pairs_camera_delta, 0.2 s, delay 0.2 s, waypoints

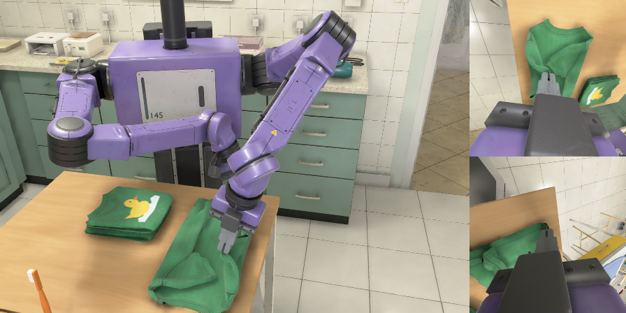R 46 98 1148, 47 82 34, 85 -32 -42, 2. L -18 178 888, -25 80 55, -91 -39 15, 3. Base. Camera 1504, -2 -87 -49

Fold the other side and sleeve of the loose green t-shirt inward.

R: position x=+1 y=+0 z=-1 rotation rx=+0.2 ry=-0.3 rz=+0.5 grip=-2 | L: position x=+1 y=+0 z=-1 rotation rx=+0.0 ry=-0.1 rz=+0.0 grip=-3 | base forward=+0 left=+0 turn_left=+0.0
